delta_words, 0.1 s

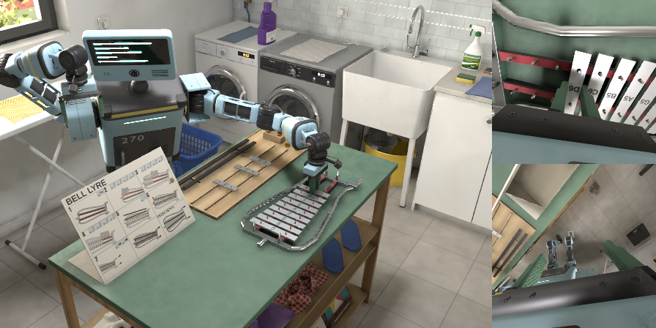R -560 759 1590, 0 100 0, -93 0 -36, 110. L 269 1103 1649, 0 100 -1, -59 0 -80, 24. Base. Camera 1145, 0 51 86, 100 0 0

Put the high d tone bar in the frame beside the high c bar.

R right 0 L right 1 down 3 tipaway 0 close 24 B500500500
